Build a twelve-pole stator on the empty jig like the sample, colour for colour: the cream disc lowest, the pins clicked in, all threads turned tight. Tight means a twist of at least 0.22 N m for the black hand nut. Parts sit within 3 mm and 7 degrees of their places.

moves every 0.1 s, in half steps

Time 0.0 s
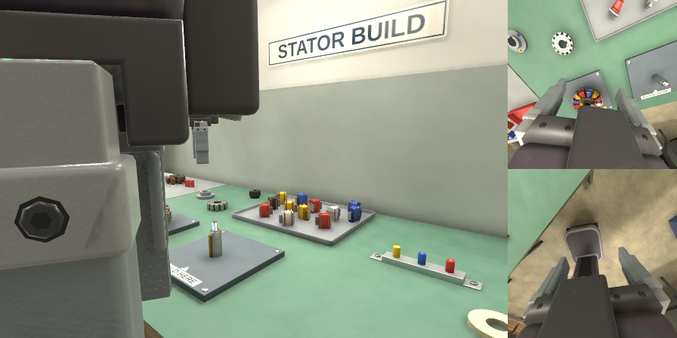C510 R485522269500600500525500403094e466399261 L463526430501600500525500403094e436419389

R499498497 L499498497
B505502502
B516506506
B530511512
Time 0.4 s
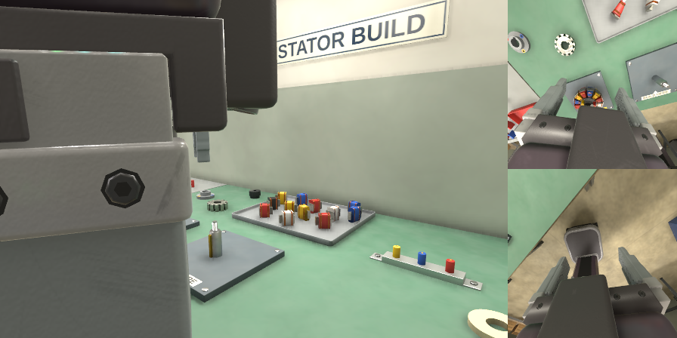C510 R487521272500600500526500403094e468398263 L463525433501600501527500404094e437419391

B543515518
B550518521
B552519521
B547517519
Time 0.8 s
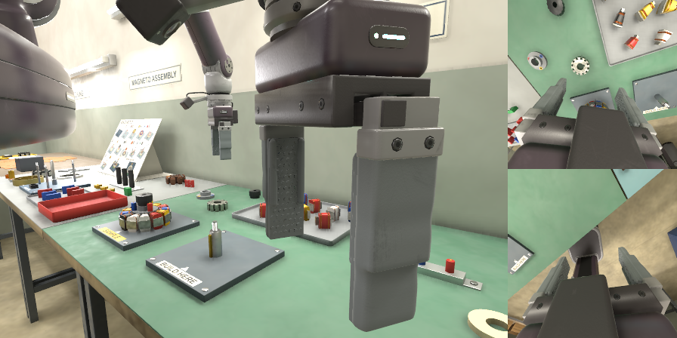C510 R505522289500600500531500405094e487399279 L473526448500600500532500405094e448419405

B537513515
B524508510
hold
hold
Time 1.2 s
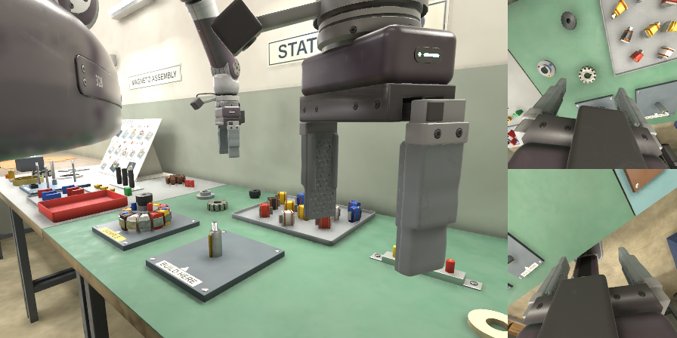C510 R515522299500600500534500406094e496398288 L477526457500600500535500406094e454418413

hold
hold
hold
hold
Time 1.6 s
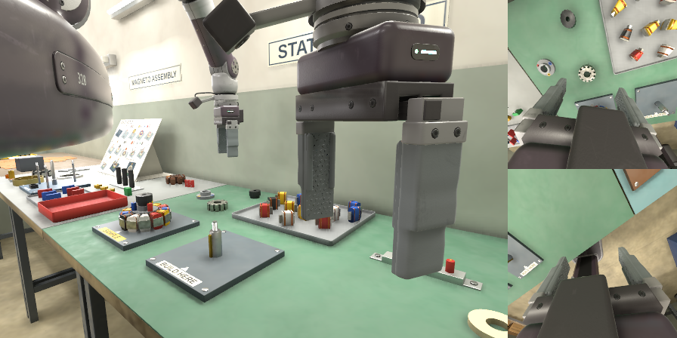C510 R514522299500600500534500406094e496399288 L477526456501600500535500406094e454419413

hold
hold
hold
R499492497e502494501 L499490497e502496501
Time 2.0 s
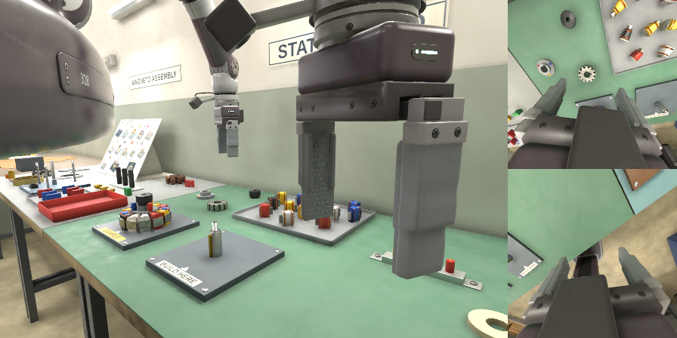C510 R514521299500600500534500406094e496398288 L477526457501600500535500406094e454419413

R501478498e502480501 L501478498e502480501
R501462498e502464501 L501462498e502464501
R499456497e502458501 L499454497e500458500
R497462496e502462501 L497458496e500462500
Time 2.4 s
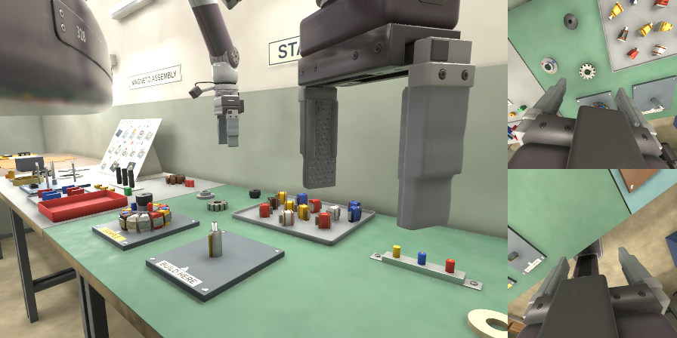C510 R514514299500600500534500406094e496392288 L477518457500600500535500406094e454412413

R497474496e502476501 L497472496e501476503
hold
hold
hold
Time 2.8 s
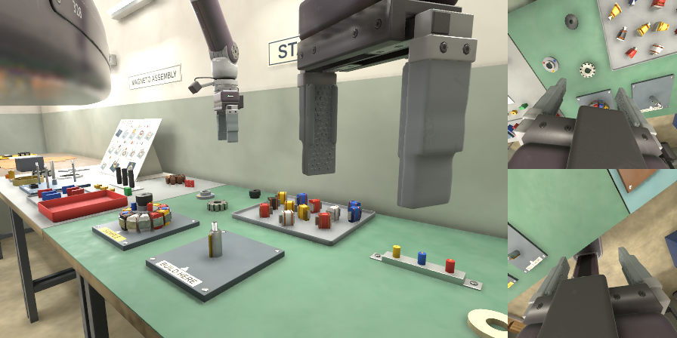C510 R514512299500600500534500406094e497389288 L477516457500600500535500406094e454409413

hold
hold
R525496512
R555494529500496500500 L496498500
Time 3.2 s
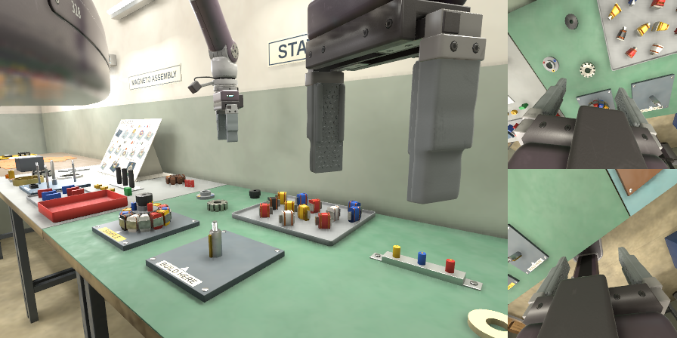C510 R518511301500600500534500406094e497389289 L477516457501600500535500406094e454409413

R584496543500490500500 L476496513500496500500
R600498551500484500500 L450492525499494502500
R604500555501482498500 L423492538500500500500
R602502555501482498492 L405494549500508500500
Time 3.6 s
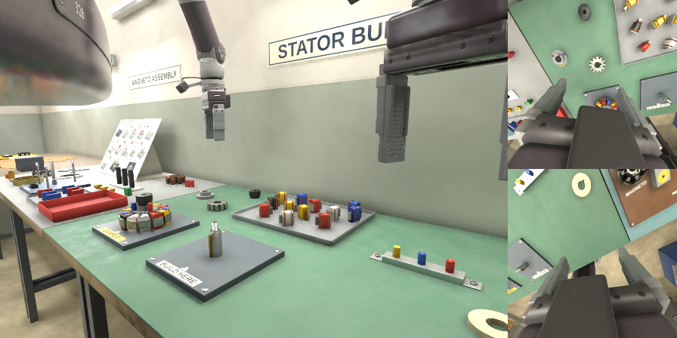C510 R539511312499600500545500411092e505395293 L465515463500600500535500406094e448409416

R598512550501482498500 L396496554500510500500
R593528546501482498494 L393500555502512501500
R581550540501484498500 L397508552502514501500
R568568533501484498494 L405516549502514501500
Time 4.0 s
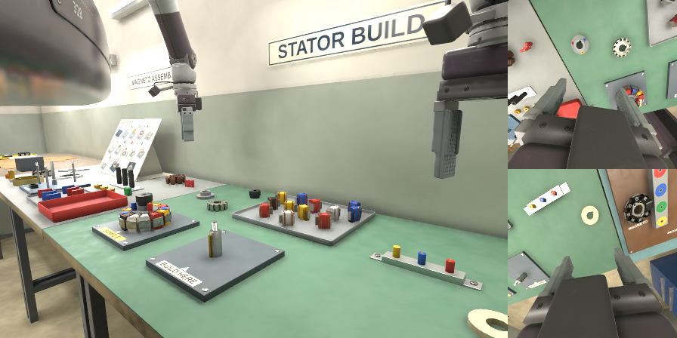C510 R556517321499600499554500416080e516409298 L445516474501600500528500404094e436413422

R556588527502482496500 L423528540502512501500
R545602522502480496500 L444536528502510501500
R531614515501480498500 L466536515
R522616509501480498500 L485530504
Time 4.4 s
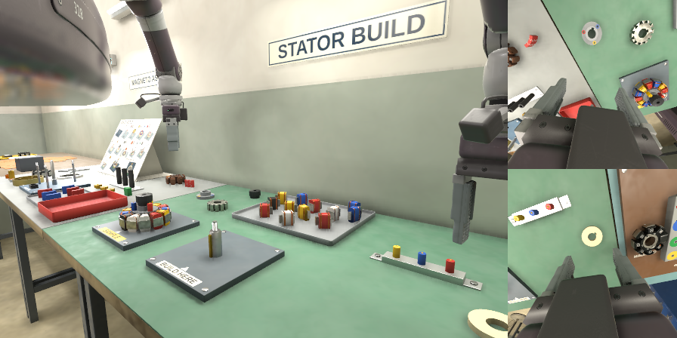C510 R567541327499600499567500426074e524432303 L433524481500600500521500402094e429422427

R513610504504482497500 L494518499
R504598500504486497497 L498504499500502500500
R501570498502492496497
R499546497501496498500 L499496497500500500500
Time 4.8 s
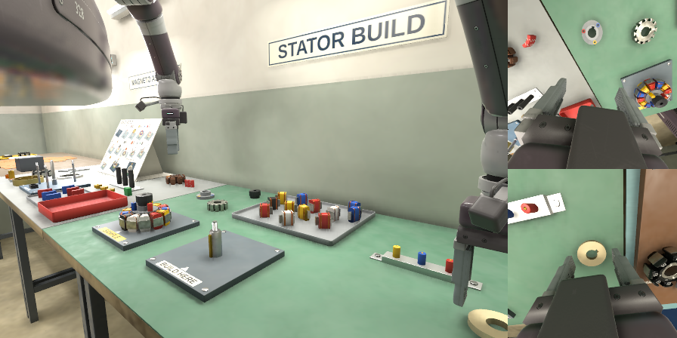C510 R568559328500600500573500432071e525452304 L432526481500600500520500402094e428424428

R498522499
hold
hold
hold
R499498497
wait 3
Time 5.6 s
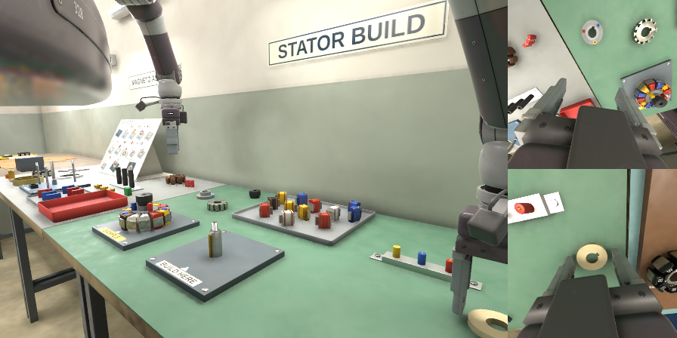C510 R568561328500600500573500432071e525455303 L432526481500600500520500402094e428424428

hold
R497496496 L498496495
hold
hold
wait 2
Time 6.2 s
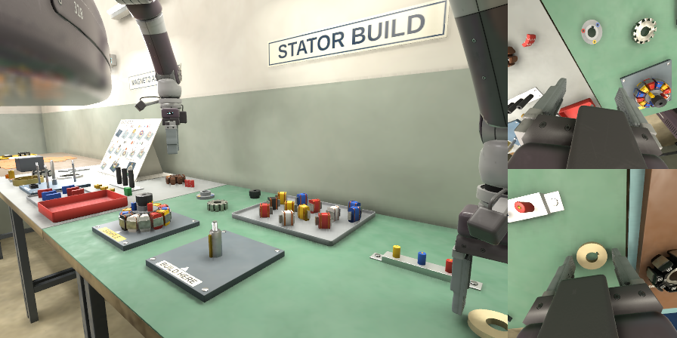C510 R568561328500600500573500432071e525455303 L432525481500600500520500402094e428423428

R499502497
R497508496
R496508498
R496504498
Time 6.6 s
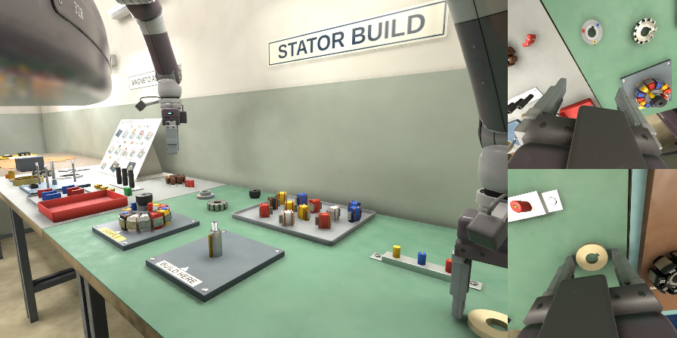C510 R568562328500600500573500432071e525456303 L432525481500600500520500402094e428423428

hold
hold
R499498497500500500479
hold
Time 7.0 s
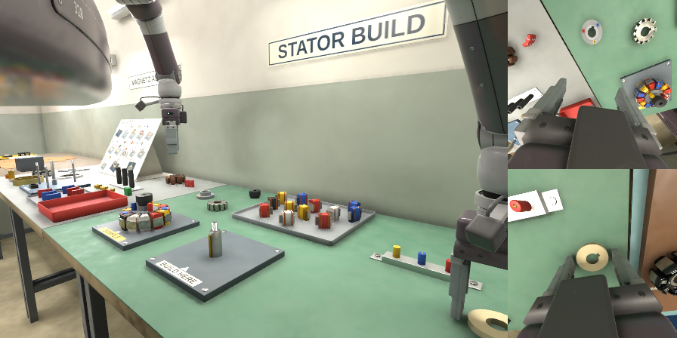C510 R568562328500600500573500432071e525456303 L432525481500600500520500402094e428423428

hold
hold
hold
R496480500500504500492
R492452503500512500500
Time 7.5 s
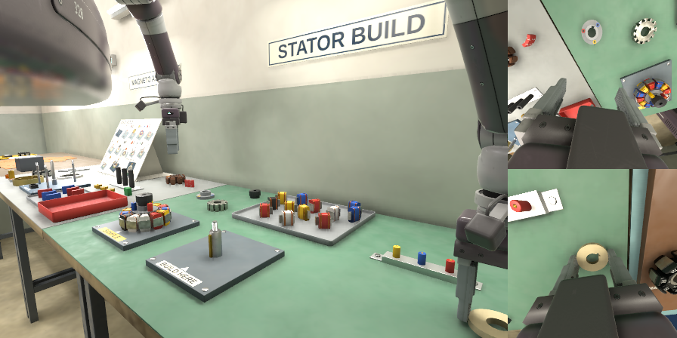C510 R568561328500600500572500431056e525455304 L432525481500600500520500402094e428423428

R480430510500528500500
R460424518500550500500
R436428531500566500500
R415442543499574502500
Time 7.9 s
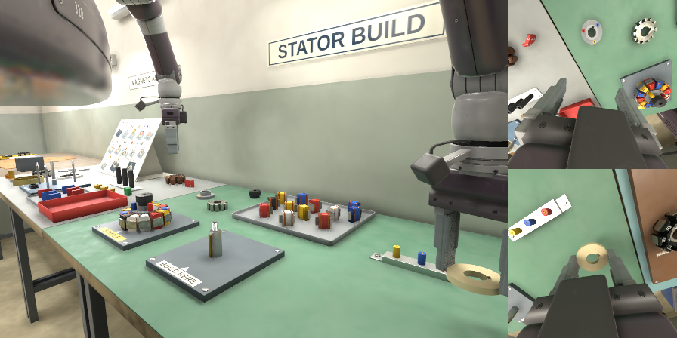C510 R562548331501600500552500414056e521437307 L432525481500600500520500402094e428423428

R399460551501574503500
R390474556501574503500
R385486557502574501500
R385494557502574501500
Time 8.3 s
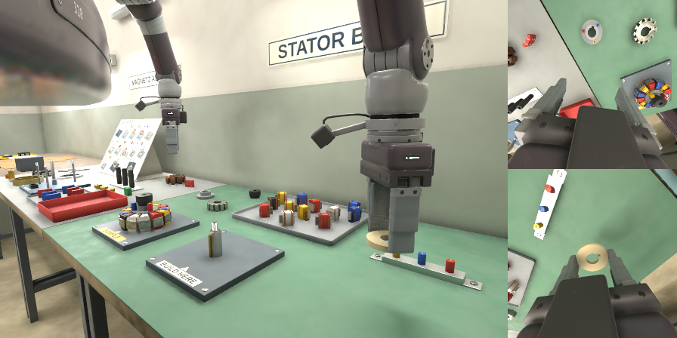C510 R540541342501600500500500400056e509426317 L432525481500600500520500402094e428423428

R385498557501572503500
R385498557501570503500
R385500557502570501500
R385500557502570501500
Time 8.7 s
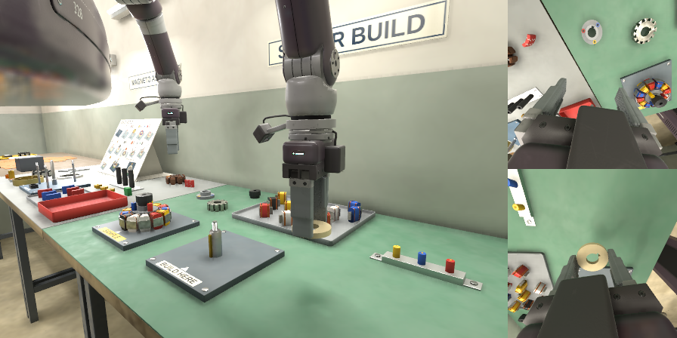C510 R513541357501600500444500417056e495424327 L432525481500600500520500402094e428423427

R387498558502570501500
R386500560502570501500
R390502556502566501500
R399502551502558501500
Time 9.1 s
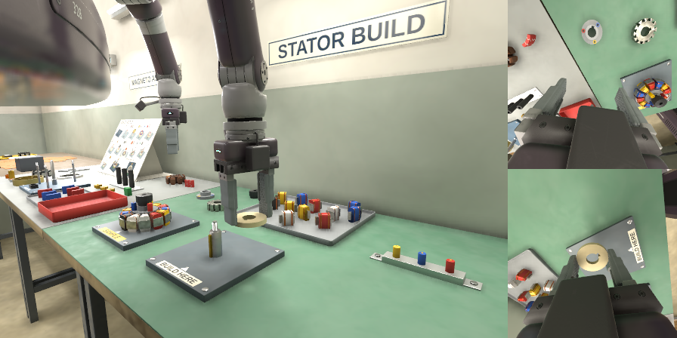C510 R493541368501600500414501449056e478425335 L432525481500600500520500402094e428423427

R421504539501540503500
R445504526
R469504514
hold
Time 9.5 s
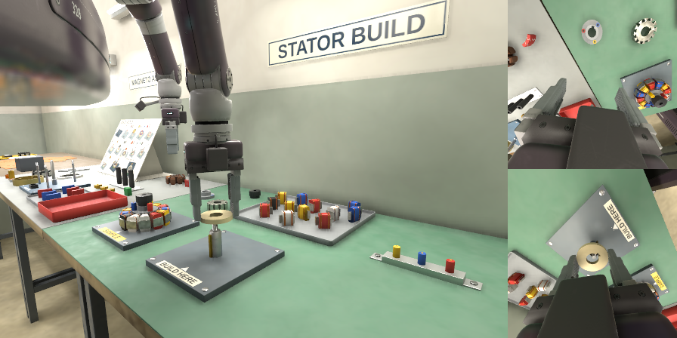C510 R478542376500600500404500471056e470428338 L432525481500600500520500402094e428423427

hold
hold
hold
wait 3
R498500499
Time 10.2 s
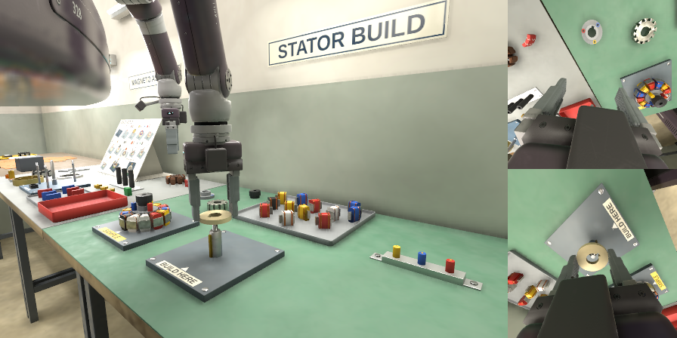C510 R477542376500600500404500471056e470428338 L432525481500600500520500402094e428423427

R498504499
R498508499
R498510499
R496510498501500498500
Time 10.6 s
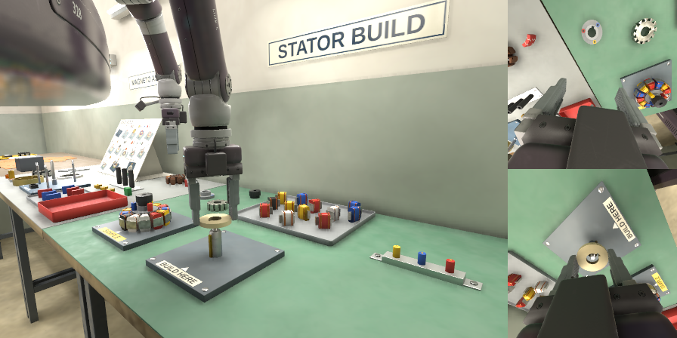C510 R477544377500600500404500471056e470429338 L432525481500600500520500402094e428423427

R496510500
R498510499
R501508498
R499508497
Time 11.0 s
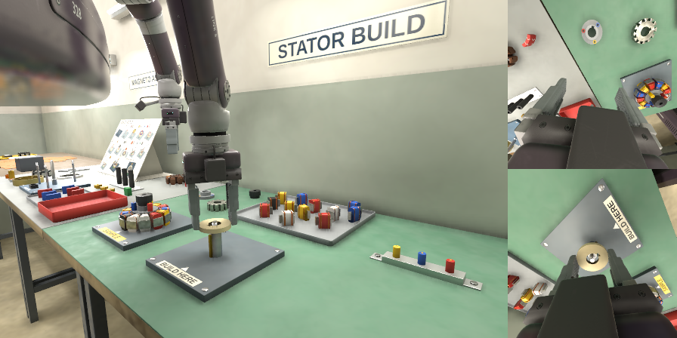C510 R477547377500600500404500471056e470432339 L432525481500600500520500402094e428423427

R499510497
R499510497
R499510497
R499510497
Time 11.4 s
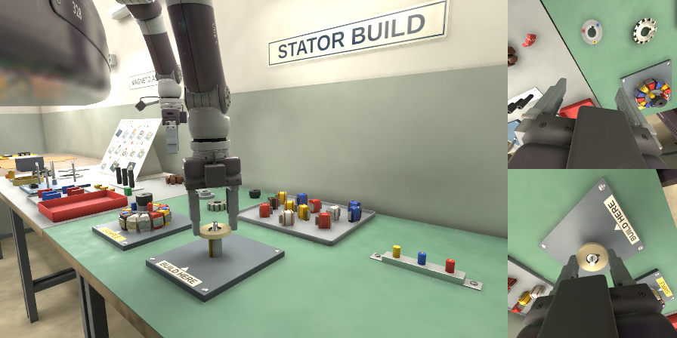C510 R477549377500600500404500471056e470434339 L432525481500600500520500402094e428423427

R499510497
R499508497
R499510497
R499510497
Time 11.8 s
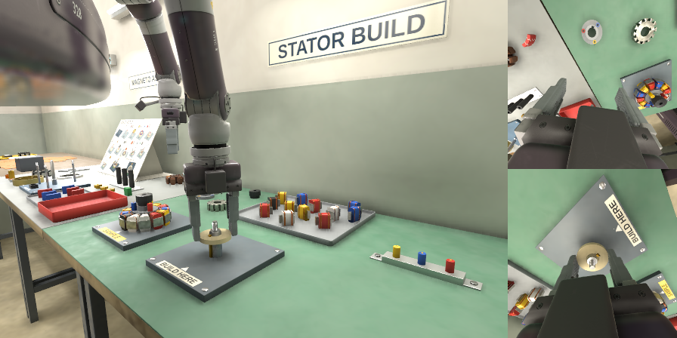C510 R477552377500600500404500471056e470436340 L432525481500600500520500402094e428423427

R499510497
R499508497
R499510497
R499510497
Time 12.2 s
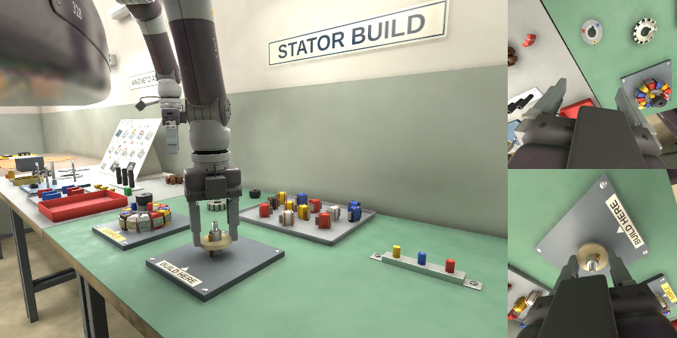C510 R477554377500600500404500471056e470438340 L432525481500600500520500402094e428423427

R499510497
R499508497
R499510497
R499510497
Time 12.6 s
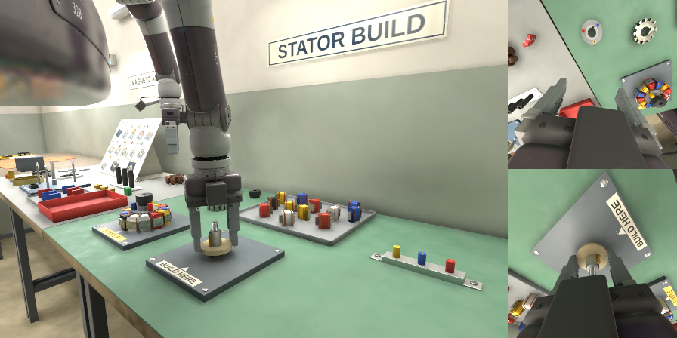C510 R477557377500600500404500471056e470441340 L432525481500600500520500402094e428423427

R499510497
R499508497
R499510497
R499510497
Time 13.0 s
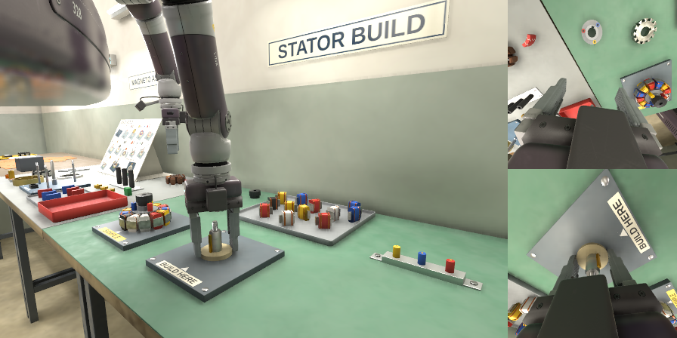C510 R477559377500600500404500471056e470443341 L432525481500600500520500402094e428423427

R499506497
hold
hold
R499500497500500500512 L522494482500504500500
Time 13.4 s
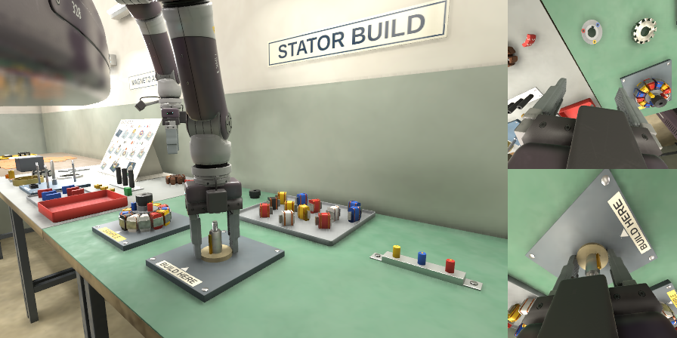C510 R477560377500600500404500470057e470444341 L433525481500600500520500402094e428423427

R499496497 L548492466502506501500
R504472495500490500500 L575492447
R510446494500474500500 L589494437500502500493
R520436492500446500500 L592502436
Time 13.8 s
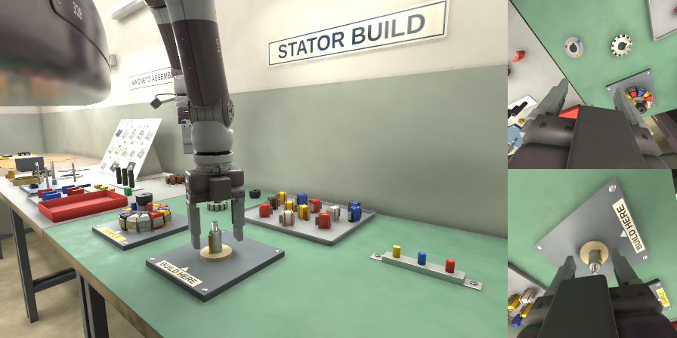C510 R478553376500600500410500457068e471439340 L449525470500600501517501402087e437417423

R531438491500420500500 L585516439498500499493
R544446488500410500500 L571536450
R553454483498410499500 L560558458498496499494
R561464481498412499500 L547582467501490498500
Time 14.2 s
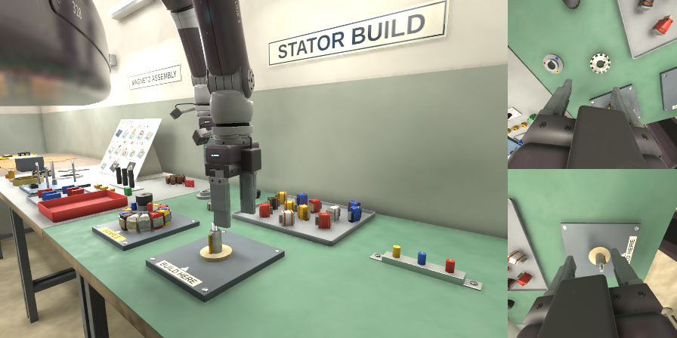C510 R489542373500600500454500411068e476428336 L464534460499600500520500402074e448420421

R563474480498412499500 L535598475501486498500
R566482479500412500500 L521600484501484498500
R569486478500412500500 L510592489501484498500
R569490478498414499500 L504568493
